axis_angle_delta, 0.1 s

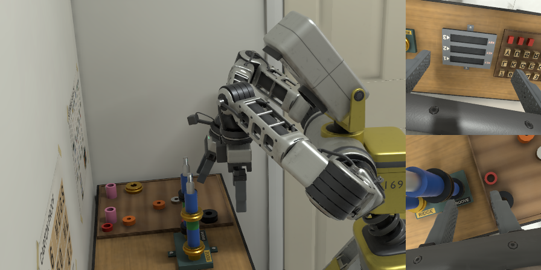R 388 -151 182, 44 1 -90, 1 -100 0, 45. L 305 244 322, 0 0 -100, 0 100 0, 110. Base. Camera 363 1465 945, 1 -93 -37, -100 1 -5

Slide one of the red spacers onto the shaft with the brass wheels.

right position: 1.5 -2.0 -3.0; rotation: 0.07 -0.42 0.90 8.9
left position: 0.0 0.0 0.0
base: 0.0 0.0 0.0
